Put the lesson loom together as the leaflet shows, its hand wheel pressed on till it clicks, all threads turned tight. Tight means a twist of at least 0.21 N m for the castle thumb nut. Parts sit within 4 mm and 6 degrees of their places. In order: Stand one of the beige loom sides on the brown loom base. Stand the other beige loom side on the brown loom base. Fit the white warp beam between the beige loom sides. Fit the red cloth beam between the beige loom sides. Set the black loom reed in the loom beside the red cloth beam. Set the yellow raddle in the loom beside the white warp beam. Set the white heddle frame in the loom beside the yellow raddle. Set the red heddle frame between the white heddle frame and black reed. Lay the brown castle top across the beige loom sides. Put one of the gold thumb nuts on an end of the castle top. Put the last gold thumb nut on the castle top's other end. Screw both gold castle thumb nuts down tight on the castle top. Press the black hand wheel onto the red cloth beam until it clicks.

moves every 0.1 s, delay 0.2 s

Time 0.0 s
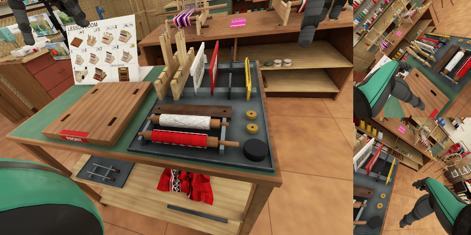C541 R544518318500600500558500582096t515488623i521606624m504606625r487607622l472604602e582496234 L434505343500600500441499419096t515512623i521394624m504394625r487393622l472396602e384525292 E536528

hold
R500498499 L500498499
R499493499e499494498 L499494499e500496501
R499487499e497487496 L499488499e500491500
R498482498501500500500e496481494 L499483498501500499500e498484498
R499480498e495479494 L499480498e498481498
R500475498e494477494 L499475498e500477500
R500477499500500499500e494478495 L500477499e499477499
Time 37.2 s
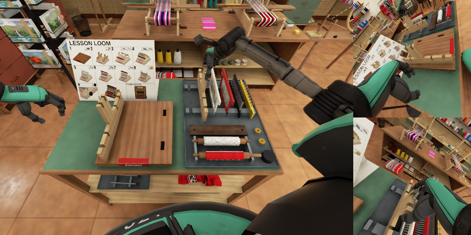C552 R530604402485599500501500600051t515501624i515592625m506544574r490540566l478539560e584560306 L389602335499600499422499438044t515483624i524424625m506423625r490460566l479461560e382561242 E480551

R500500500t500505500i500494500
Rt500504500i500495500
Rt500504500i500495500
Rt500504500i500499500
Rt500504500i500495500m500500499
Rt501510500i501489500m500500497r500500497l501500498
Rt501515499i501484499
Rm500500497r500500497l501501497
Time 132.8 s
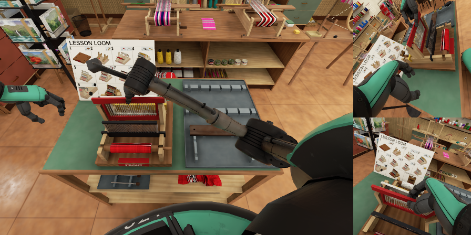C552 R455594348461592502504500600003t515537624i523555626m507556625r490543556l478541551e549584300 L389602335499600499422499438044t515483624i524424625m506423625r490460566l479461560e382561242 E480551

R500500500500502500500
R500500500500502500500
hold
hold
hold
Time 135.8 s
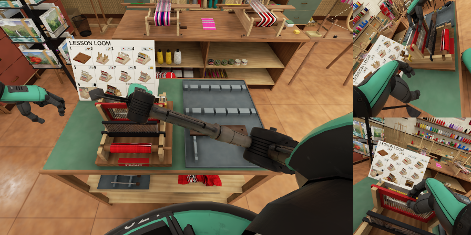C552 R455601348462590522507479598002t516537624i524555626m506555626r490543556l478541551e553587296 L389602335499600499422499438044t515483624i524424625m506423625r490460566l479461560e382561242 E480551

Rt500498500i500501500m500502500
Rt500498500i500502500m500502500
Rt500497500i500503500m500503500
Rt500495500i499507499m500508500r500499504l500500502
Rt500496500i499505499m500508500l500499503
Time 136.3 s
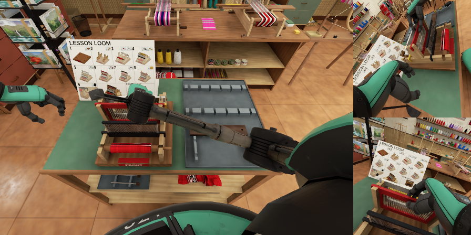C552 R455601348462590522507479598007t516535624i525558626m506557626r490543556l478541551e553587296 L389602335499600499422499438044t515483624i524424625m506423625r490460566l479461560e382561243 E480551

Rt500498500m500509500r500498507l501498506
Rm500508501
Rm500508501r500501503l500500503
Ri500499500m500509502r500500502l500500502
Rr500500502
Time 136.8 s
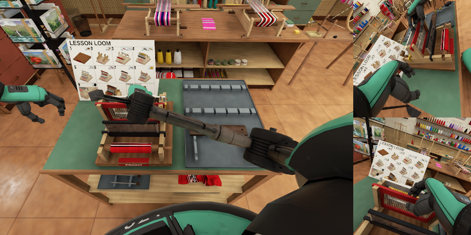C552 R455602348462590522507479598016t515531624i524564625m506560624r490541563l479539556e553587296 L389602335499600499422499438044t515483624i524424625m506423625r490460566l479461560e382561243 E480551

R501499503m500509503r500499503
Rm500509503r500499501l501500501
R501496503m501510503r500499501
R501492504
R503482504t500495500i500506500m501516502
R505472503499500499500t500489500i500511500m500522501e499492511
R513468502498500498500t500484500i500516500m499516499e503490512
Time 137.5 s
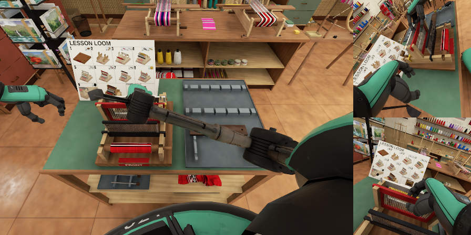C552 R455600348462590522507479598017t515531624i524563625m506563625r490540566l479539559e553587296 L389602335499600499422499438044t515483624i524424625m506423625r490460566l479461560e382561243 E480551

R524470501497500497500t500482500i500517500m499510499e512490510
R537478502495499496500t500482500i500518500m500509499
R546488503494499495500t500487500
R552496504493499495500
R554498504493499494500m500501500
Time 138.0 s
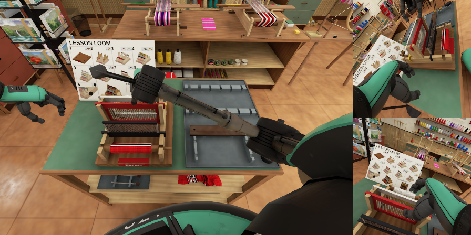C552 R465587348465592518506483598061t515510625i524585626m506587625r490540566l479539559e558582300 L389602335500600499422499438044t515483624i524424625m506423625r490460566l479461560e383561242 E480551

R554499503493499494500e543486493
R553502503494499494500e544483491
R553507503494499494500
R552512503495499495500
R550517503496500496500
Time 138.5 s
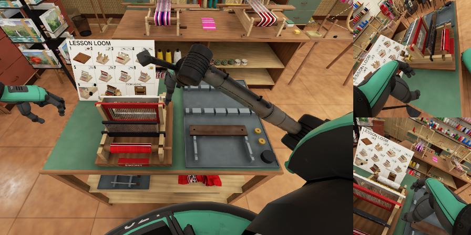C552 R492586349474596507503494600073t515502625i524591626m506591625r490540566l479539559e579576296 L389602335500600499422499438044t515483624i524424625m506423625r490460566l479461560e382561242 E480551

R548523502497500496500
R545527502499500496500
R543531502500500497500
R542534501500500498500
R541536501500500498500
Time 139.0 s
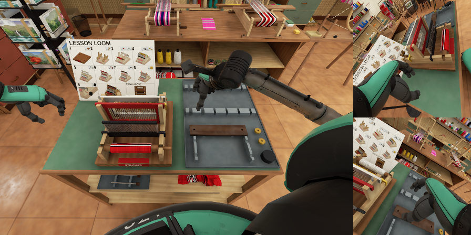C552 R518596350481598500502500600073t515502625i524591626m506591625r490540566l479539559e601565284 L389602335499600499422499438044t515483624i524424625m506423625r490460566l479461560e382561242 E480551

R537537502500500498500
R534541502500500498500
R528544501500500498500e505498489
R522546500
R515543500500500499500
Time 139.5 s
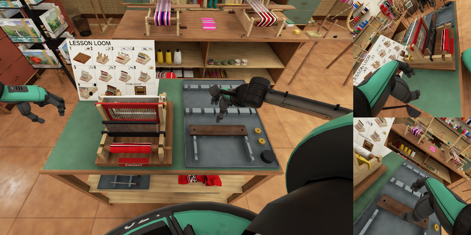C552 R538615351484599500502500600073t515502625i524591626m506591625r490540566l479539559e612552274 L389602335499600499422499438044t515483624i524424625m506423625r490460566l479461560e382561242 E480551

R509537500
R504527500
R501517500
R500509500
hold
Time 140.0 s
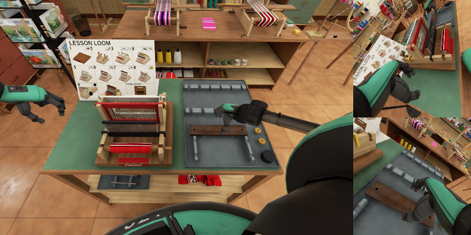C552 R545635351486599500502501600073t515502625i524591626m506591625r490540566l479539559e610560269 L389602335499600499422499438044t515483624i524424625m506423625r490460566l479461560e382561242 E480551

hold
hold
hold
hold
R500509499
R499517498t500502500i500498500m500497500
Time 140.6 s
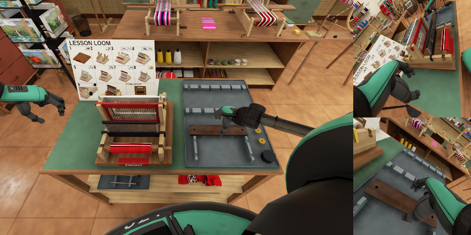C552 R545638351486599500502500600073t515502625i524591626m506591625r490540566l479539559e609562269 L389602335499600499422499438044t515483624i524424625m506423625r490460566l479461560e382561242 E480551

R499520499t500504500i500496500m500495500
R500517500i500495500m500495500
R500510500t500504500i500495500m500495500
Rt500504500i500495500m500495500
Ri500495500m500495500
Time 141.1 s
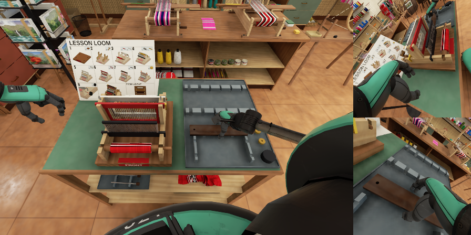C552 R545646351486599500502500600066t515506625i524587625m506587625r490540566l479539559e606567267 L389602335499600499422499438044t515483624i524424625m506423625r490460566l479461560e382561242 E480551

Rt499504500i500495500m500495500
Rt499504500i500495500m500495500
Rt500504500i500495500m500495500
Rt500504500i500495500m500495500
Rt500501500i500499500m500499500
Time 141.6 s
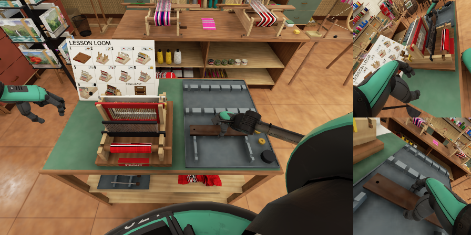C552 R545646351486599500502500600053t515511625i524579626m506579625r490540566l479539559e606567267 L389602335499600499422499438044t515483624i524424625m506423625r490460566l479461560e382561242 E480551

Rt500507499i500498499m500498499r500500499
Rt501514498i499495499m500495498r500500497l500500497
R500499500t501517498i499493499m500493498
R500494500t501515498r500500497
R500487500t501516498i499490499m500491498r500500497l501501498
R500474500l501501498
R499463500r500500497l501501498e512474508
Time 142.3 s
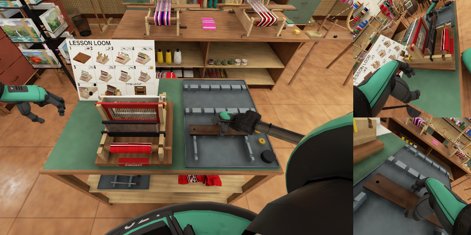C552 R545645350486599500502500600049t515513624i523578625m506578625r490540563l479539556e606567267 L389602335499600499422499438044t515483624i524424625m506423625r490460566l479461560e382561242 E480551

R497453500r500501497l500500498e513467511
R493448501e511466513
R488445501r500501497l500500498e508468514
R484445502e503474516
R479447502e499482517
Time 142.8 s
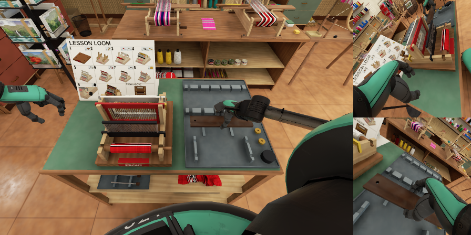C552 R544626351486599500502500600049t515513624i523577625m507577625r490540559l479540553e612554271 L389602335499600499422499438044t515483624i524424625m506423625r490460566l479461560e382561242 E480551

R475448503r500501499l500501499
R472450504500501500500
R468454504
R462461503r499501499
R456468502
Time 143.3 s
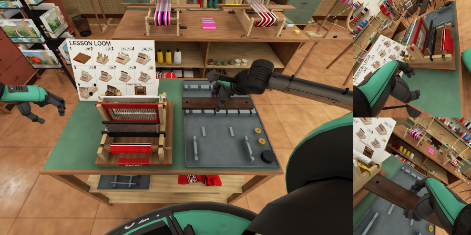C552 R533599352486599501503500600049t515513624i523577625m507577625r490542557l478541551e611549279 L389602335499600499422499438044t515483624i524424625m506423625r490460566l479461560e382561242 E480551

R450478502
R446487501
R444494500
R443498499
R443500498
